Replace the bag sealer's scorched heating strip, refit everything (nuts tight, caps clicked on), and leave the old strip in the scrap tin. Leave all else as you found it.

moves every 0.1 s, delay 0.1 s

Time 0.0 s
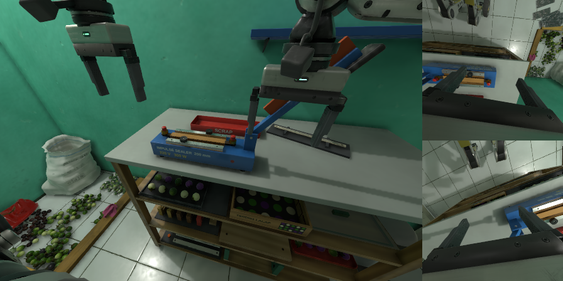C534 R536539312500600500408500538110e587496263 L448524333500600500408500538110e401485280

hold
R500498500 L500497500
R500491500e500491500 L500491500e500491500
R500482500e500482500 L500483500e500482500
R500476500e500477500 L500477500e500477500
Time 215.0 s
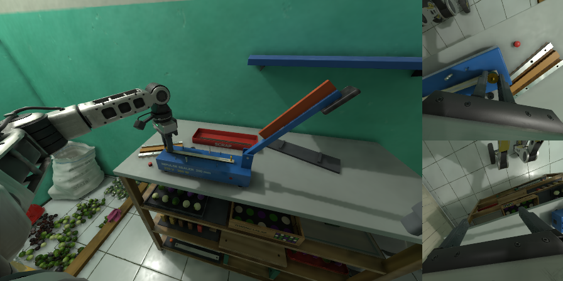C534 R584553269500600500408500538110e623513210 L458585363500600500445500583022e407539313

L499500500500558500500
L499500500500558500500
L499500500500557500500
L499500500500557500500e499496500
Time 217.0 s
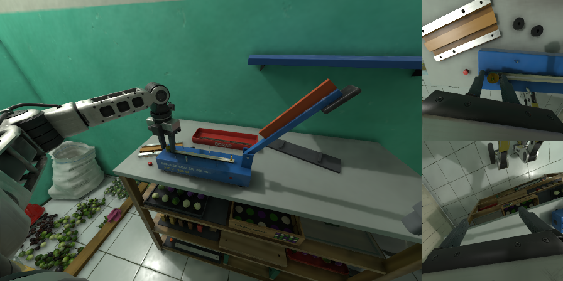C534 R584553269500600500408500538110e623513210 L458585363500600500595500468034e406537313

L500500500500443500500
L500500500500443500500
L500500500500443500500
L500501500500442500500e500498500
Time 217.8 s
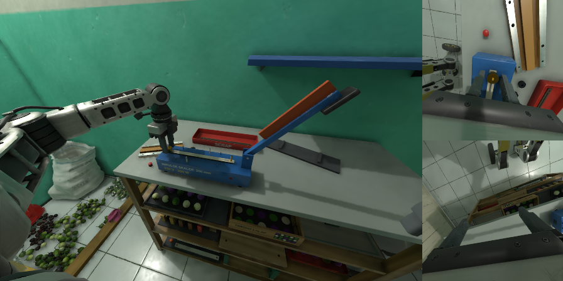C534 R584553269500600500408500538110e624513210 L458586363500600500523500597034e407538313

L500500500500443500500e500499500
L500501500500443500500
L500500500500442500500
L500500500500442500500
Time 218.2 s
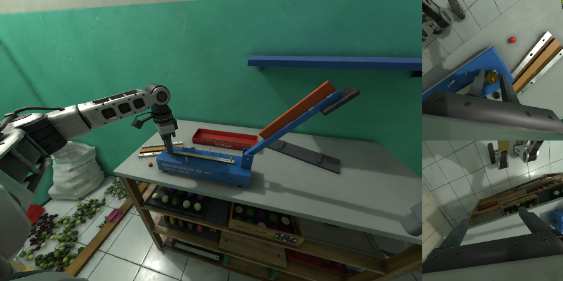C534 R584554269500600500408500538110e624513210 L458586363500600500442500582034e407539313

L501500500500443500500
L501500500500443499500e499497500
L500500500500443500500
L499499500500443500500
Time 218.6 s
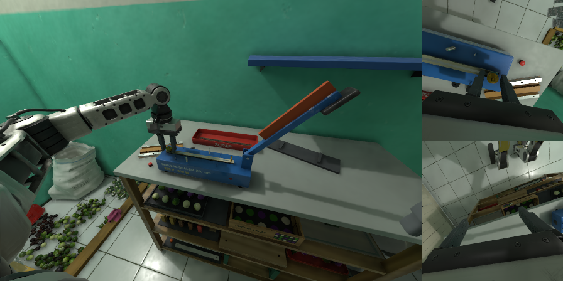C534 R584553269500600500408500538110e624513210 L458586363500600500401500511034e407539313

L500500500500443500500
L500500500500442500500
L500500500500442500500
L500500500500443500500
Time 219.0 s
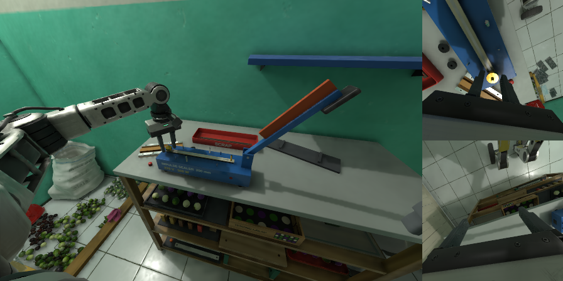C534 R584553269500600500408500538110e624513210 L458585363500600500426500433034e407539313

L500500500500443500500e499499499
L500500500500443500500
L500500500500447500500
L500501500500466500500
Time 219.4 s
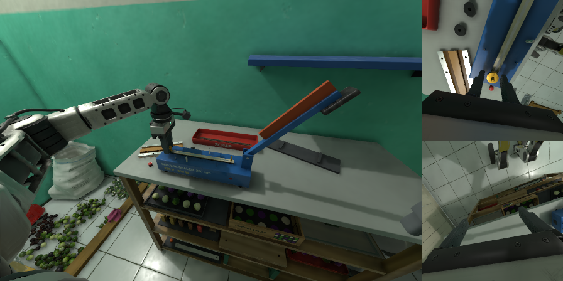C534 R584554269500600500408500538110e624513210 L458586363500600500501500400034e407540313

L500500500501487500466
hold
L500500500500500500500
hold
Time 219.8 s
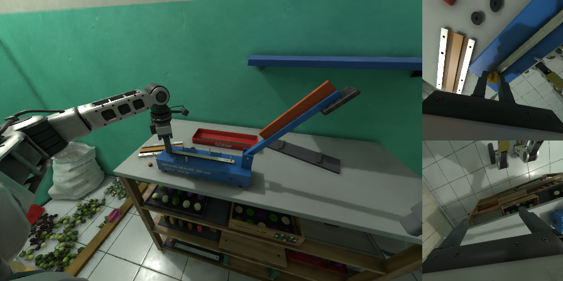C534 R584554269500600500408500538110e624513210 L458586363500600501531501405022e407540312

L500500500500504500500
L500500500500524500500
L500500500500545500500e500498500
L500500500500555500500
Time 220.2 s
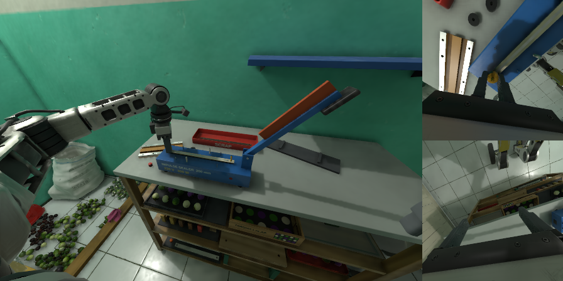C534 R584554269500600500408500538110e624513210 L458586363500600501518500402022e407540313

L500500500500557500500
L500500500500557500500
L500500500500557500500e500496501
L500500500500558500500
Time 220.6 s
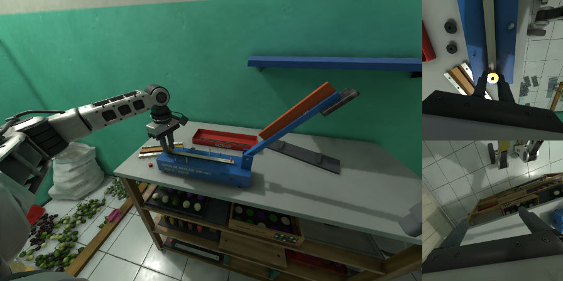C534 R584554269500600500408500538110e624513209 L458586363501600500440500420022e407540312

L500500500500558500500
L500500499500557500500
L500500499500557500500
L500500499500558500500
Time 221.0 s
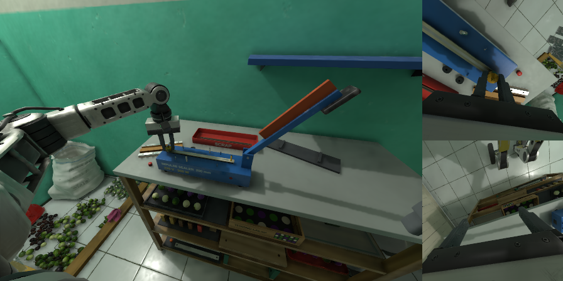C534 R584553269500600500408500538110e624513210 L458585363501600500400501492022e407539313

L499500499500558500500e500498500
L499500500500557500500
L499500500500557500500
L499500500500557500500
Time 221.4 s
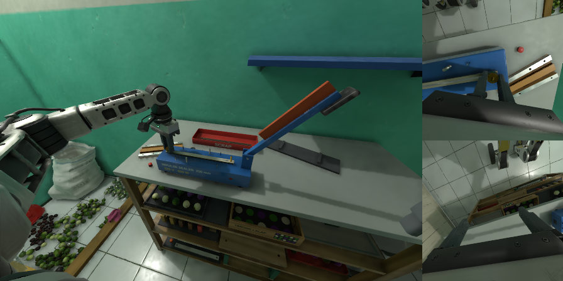C534 R584554269500600500408500538110e624513210 L458586363500600499428500570022e407539313

L499500500500557500500e499496500
L499500500500557500500
L499500500500558500500
L499500500500558500500
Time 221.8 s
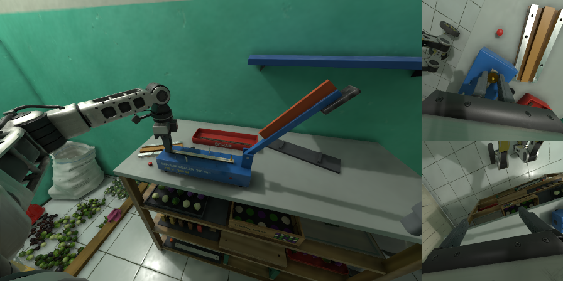C534 R584553269500600500408500538110e623513210 L458585363500600500504500600022e407537313

L499500500500557500500
L499500500500557500500
L499500501500557500500e499498499
L499500501500557500500
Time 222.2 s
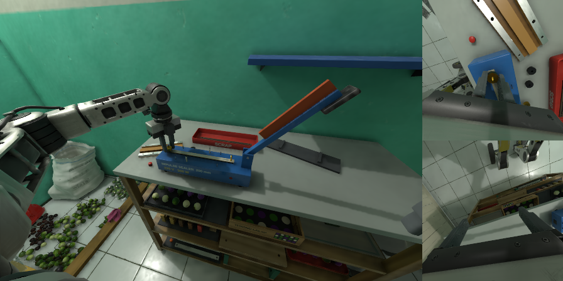C534 R584553269500600500408500538110e623513210 L458585363500600500578500563022e407538313

L499500501500557500500
L499500501500558500500
L499500501500554500500
L500500501500534500500
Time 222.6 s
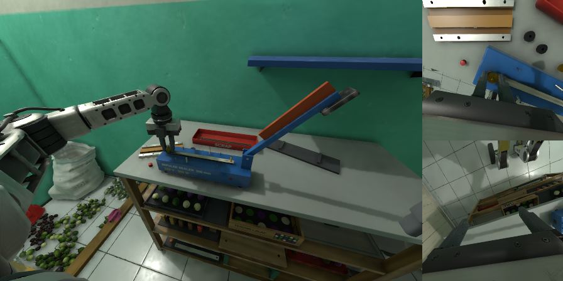C534 R584554269500600500408500538110e624513210 L458586363500600500599500483022e407539313

hold
L500500501500502500500
hold
hold
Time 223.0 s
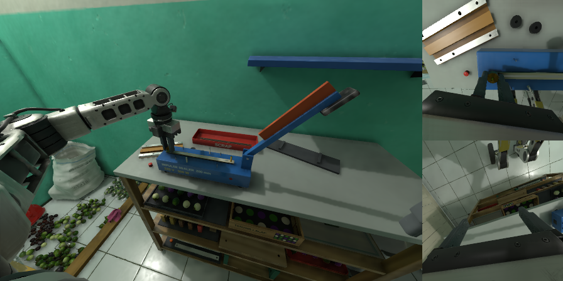C534 R584554269500600500408500538110e624513210 L458586363500600500589500454022e407539313

L500500501500499500512
hold
hold
hold
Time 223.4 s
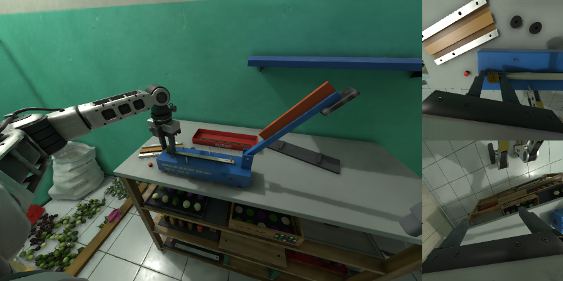C534 R584554269500600500408500538110e624513210 L458586363500600500589500455034e407539313

L500500499500496500500e499495500
L500500500500477500500
L500500500500456500500
L500500500500445500500
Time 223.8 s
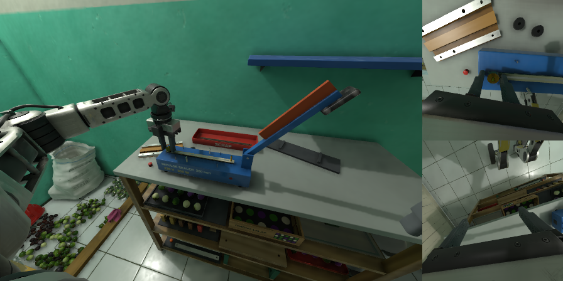C534 R584553269500600500408500538110e624513210 L458586363500600500595500468034e406537313

L500500500500443500500
L500500500500442500500
L500500500500442500500
L500500500500443500500e501498501
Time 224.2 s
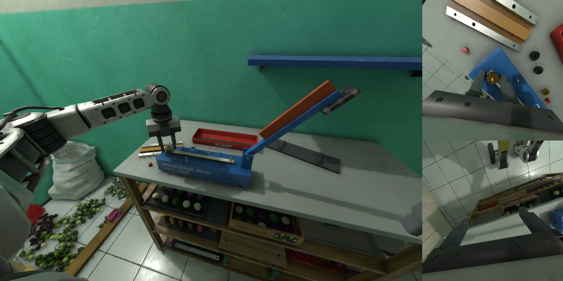C534 R584553269500600500408500538110e624513210 L458586363500600500588500548034e407538313

L500500500500443500500
L500500500500443500500
L500500500500443500500
L500500500500443500500
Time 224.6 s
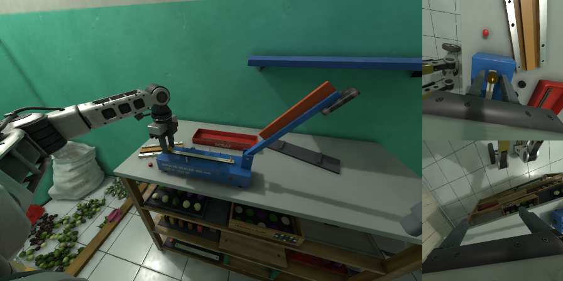C534 R584554269500600500408500538110e624513210 L458586363500600500523500597034e407539313

L500500499500442500500e500500500
L500500500500442500500
L500500500500443500500
L500500500500443500500e501499501
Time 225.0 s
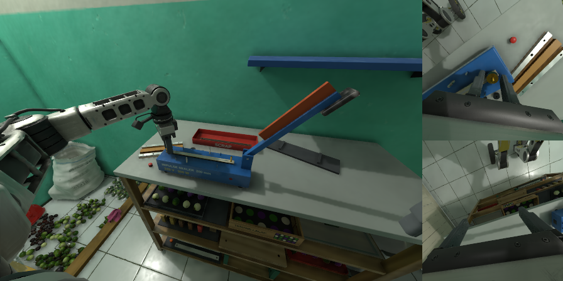C534 R584554269500600500408500538110e624513210 L458587363500600500442500581034e407539313

L500500500500443500500
L500500500500443500500
L500501500500442500500
L500500500500442500500e499498500
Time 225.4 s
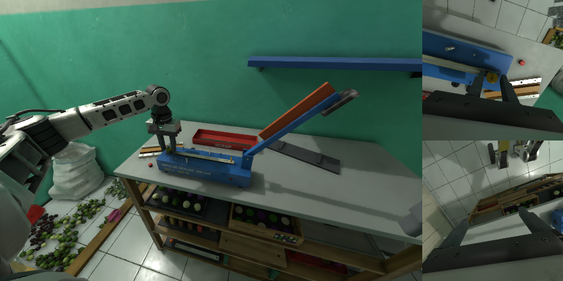C534 R584554269500600500408500538110e624513210 L458587363500600500401500511034e407540313

L500500500500443499500
L500499500500443499500
L500499500500443500500
L500500500500443500500
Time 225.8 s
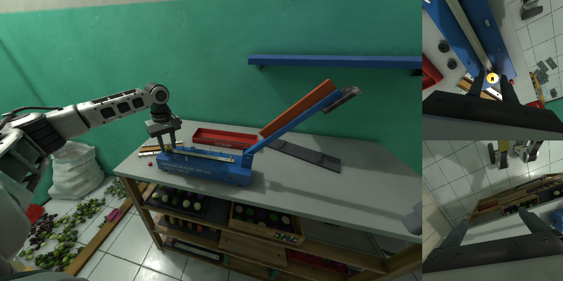C534 R584553269500600500408500538110e624513210 L458585363501600500426501433034e406538313

L501501500500443500500
L500500500500442500500e500499500
L500500500500446500500
L500500500500466500500
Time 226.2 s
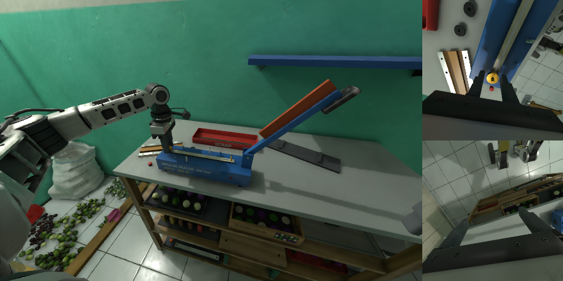C534 R584553269500600500408500538110e624513210 L458586363500600500501500400034e407539313

L500501500500488500466
L500500500
L500500500500500500500
hold
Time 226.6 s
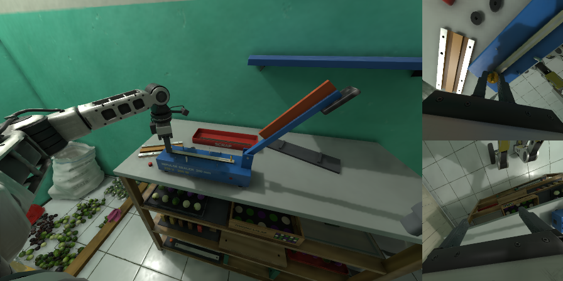C534 R584553269500600500408500538110e624513210 L458586363500600500531500405022e407540313

L500500500500504500500
L500500500500525500500
L500500500500547500500
L500500500500557500500
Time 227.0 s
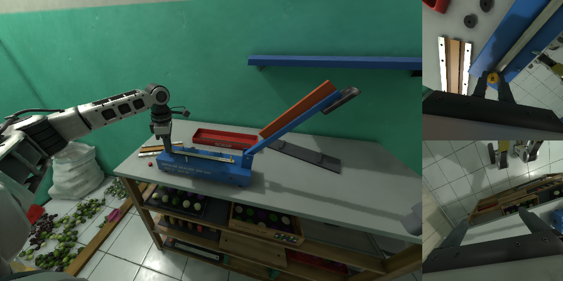C534 R584553269500600500408500538110e624513210 L458586363500600500507500400022e407540313

L500500500500559500500e500498500
L500500500500559500500
L500500500500559500500
L500500500500559500500
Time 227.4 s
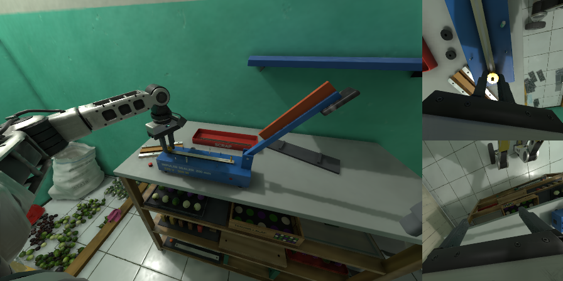C534 R584554269500600500408500538110e624513210 L458586363500600500429500430022e407540313

L500500500500560500500e499496500
L500500500500560500500
L500500500500559500500
L499500500500559500500
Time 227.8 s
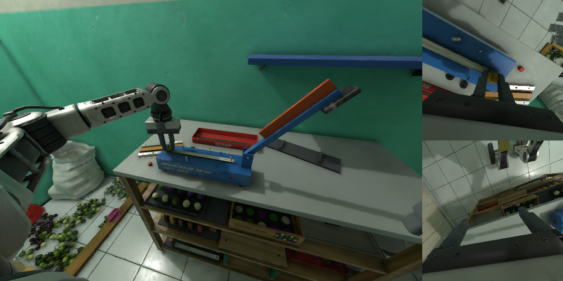C534 R584553269500600500408500538110e623513210 L458585363500600500400500510022e407538313

L499500500500560500500
L499500500500560500500
L499500500500559500500e500497500
L499500500500559500500
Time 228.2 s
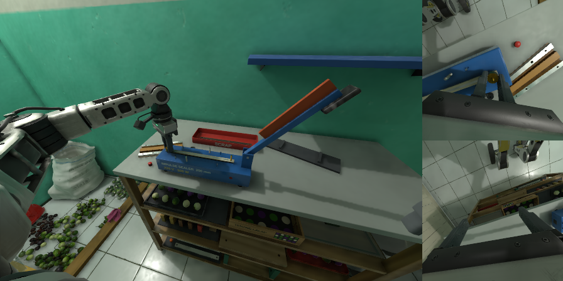C534 R584553269500600500408500538110e623513210 L458586363500600500444500583022e407539313

L499500500500559500500
L499500500500560500500
L499500500500560500500
L499500500500559500500e499496500
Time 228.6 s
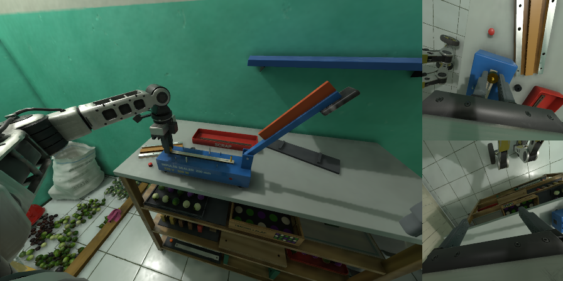C534 R584554269500600500408500538110e624513210 L458586363500600500528500596022e407539313

L499500500500558500500
L499500500500551500500
L499500500500542500500
L500500500500534500500
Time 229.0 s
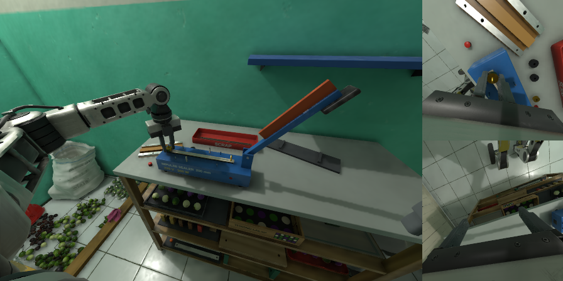C534 R584553269500600500408500538110e623513210 L458586363500600500587500549022e406538313

L500500500500527500500
L500500499500517500500
hold
hold
